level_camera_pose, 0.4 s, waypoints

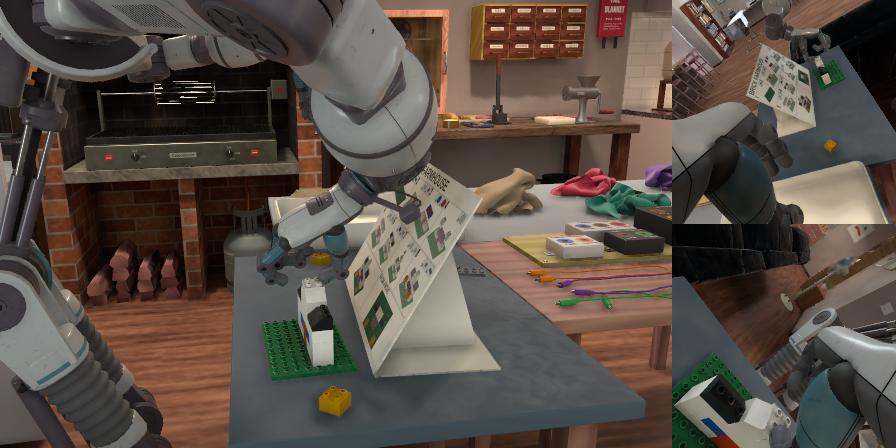R -60 330 884, -16 92 35, -96 -6 -29, 30, tips 24 22 134, 25 91 135, 9 54 92. L -65 117 1541, 0 100 0, -43 0 90, 46, tips 21 -25 153, 33 -91 155, 9 -91 154. Base. Camera 1224, 0 26 97, 100 2 0
R485583471484592535404494471030t500500500i500500500m500500500 L484529635500600500457500590046t500500500i500500500m500500500 B500500500

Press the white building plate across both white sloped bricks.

R485583471481590539405493471031t500499502
